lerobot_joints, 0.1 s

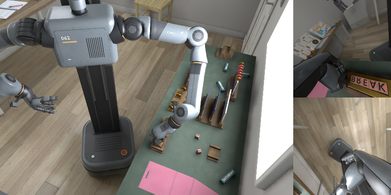R joints -35 65 13 134 -87 86 -64, 249 -181 215, -9 91 -39, -20 -40 -89, 96, tips 17 -13 122, 29 106 123, 6 107 125, -18 107 121. L joints 26 86 -69 95 -43 40 78, 414 304 58, 1 0 -100, -20 98 0, 25, tips 17 -26 123, 25 -68 125, 6 -67 125, -13 -40 67. Torso joints 720. Base. Camera 975 137 1009, -66 12 -74, 15 99 2
{"right_j1.pos": -35.2, "right_j2.pos": 64.6, "right_j3.pos": 12.6, "right_j4.pos": 134.3, "right_j5.pos": -86.9, "right_j6.pos": 86.5, "right_j7.pos": -64.2, "right_grip.pos": 100, "right_thumb_x.pos": 16.9, "right_thumb_y.pos": -12.7, "right_thumb_z.pos": 121.9, "right_index_x.pos": 29.1, "right_index_y.pos": 106.0, "right_index_z.pos": 123.5, "right_middle_x.pos": 5.6, "right_middle_y.pos": 107.0, "right_middle_z.pos": 124.6, "right_ring_x.pos": -18.0, "right_ring_y.pos": 106.8, "right_ring_z.pos": 121.1, "left_j1.pos": 25.9, "left_j2.pos": 85.8, "left_j3.pos": -68.8, "left_j4.pos": 95.1, "left_j5.pos": -43.0, "left_j6.pos": 39.8, "left_j7.pos": 78.0, "left_grip.pos": 26, "left_thumb_x.pos": 16.9, "left_thumb_y.pos": -26.3, "left_thumb_z.pos": 123.5, "left_index_x.pos": 25.4, "left_index_y.pos": -67.6, "left_index_z.pos": 124.5, "left_middle_x.pos": 5.6, "left_middle_y.pos": -67.1, "left_middle_z.pos": 125.0, "left_ring_x.pos": -13.1, "left_ring_y.pos": -40.3, "left_ring_z.pos": 67.1, "t1.pos": 720.4, "forward.pos": 0.0, "left.pos": 0.0, "turn_left.pos": 0.0}

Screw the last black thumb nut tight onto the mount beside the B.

{"right_j1.pos": -35.1, "right_j2.pos": 64.6, "right_j3.pos": 12.6, "right_j4.pos": 134.3, "right_j5.pos": -86.9, "right_j6.pos": 86.4, "right_j7.pos": -64.2, "right_grip.pos": 100, "right_thumb_x.pos": 16.8, "right_thumb_y.pos": -12.7, "right_thumb_z.pos": 121.9, "right_index_x.pos": 29.1, "right_index_y.pos": 105.9, "right_index_z.pos": 123.5, "right_middle_x.pos": 5.6, "right_middle_y.pos": 107.0, "right_middle_z.pos": 124.6, "right_ring_x.pos": -18.0, "right_ring_y.pos": 106.8, "right_ring_z.pos": 121.1, "left_j1.pos": 27.3, "left_j2.pos": 84.5, "left_j3.pos": -69.0, "left_j4.pos": 93.0, "left_j5.pos": -44.2, "left_j6.pos": 44.0, "left_j7.pos": 75.2, "left_grip.pos": 20, "left_thumb_x.pos": 16.9, "left_thumb_y.pos": -30.3, "left_thumb_z.pos": 123.5, "left_index_x.pos": 25.4, "left_index_y.pos": -63.6, "left_index_z.pos": 124.5, "left_middle_x.pos": 5.6, "left_middle_y.pos": -68.1, "left_middle_z.pos": 125.0, "left_ring_x.pos": -13.2, "left_ring_y.pos": -40.3, "left_ring_z.pos": 67.2, "t1.pos": 720.4, "forward.pos": 0.0, "left.pos": 0.0, "turn_left.pos": 0.0}
